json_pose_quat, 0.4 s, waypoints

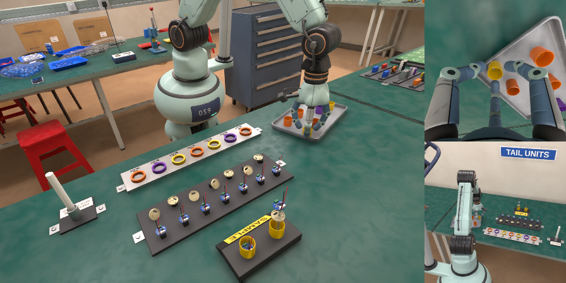R 474 108 35, 1 0 -100, -59 81 0, 38, tips 0 -27 147, 23 13 147, -23 13 147. Base. Camera 853 -441 439, -72 40 -57, 54 84 -9
{"arm": {"position": [0.474, 0.108, 0.035], "rotation": [0.004, -0.309, 0.951, -0.001], "gripper": 0.038, "thumb": [0.000, -0.027, 0.147], "index": [0.023, 0.013, 0.147], "middle": [-0.023, 0.013, 0.147]}, "base": [0.000, 0.000, 0.000]}

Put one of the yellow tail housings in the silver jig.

{"arm": {"position": [0.475, 0.108, 0.035], "rotation": [0.005, -0.309, 0.951, -0.001], "gripper": 0.027, "thumb": [0.000, -0.022, 0.147], "index": [0.018, 0.011, 0.147], "middle": [-0.018, 0.011, 0.147]}}
